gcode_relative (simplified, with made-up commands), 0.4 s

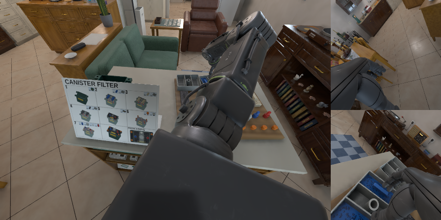R 103 -814 929, 6 -8 -99, -77 -63 0, 49, tips 13 8 105, 20 70 106, 5 70 105, -8 34 55, -18 33 50. L 514 242 1244, 0 0 -100, -100 0 0, 81, tips 13 10 103, 18 -89 104, 3 -90 105, -11 -90 102, -24 -88 86. Base. Head -63 52. Camera 86 -69 1404, 28 -55 -78, -89 -45 0

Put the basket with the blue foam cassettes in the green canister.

T1 G91 G1 X-1.5 Y-0.9 Z-29.3 A0.3 B-0.4 C-0.5 S49.1
